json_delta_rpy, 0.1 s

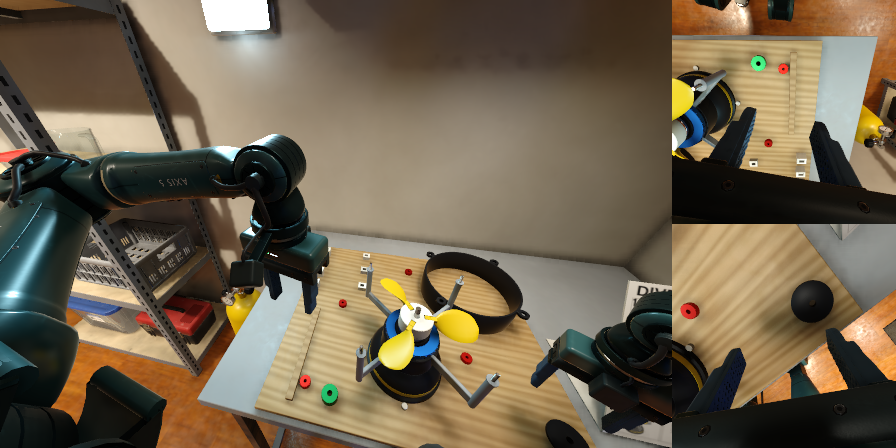R 398 -280 134, 0 1 -100, -37 -93 -1, 80. L 309 180 293, 0 0 -100, 7 100 0, 54. Base. Camera 113 32 581, 79 30 -54, 35 -94 0

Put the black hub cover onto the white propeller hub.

{"right": {"position": {"x": -2.3, "y": -12.2, "z": -17.1}}}
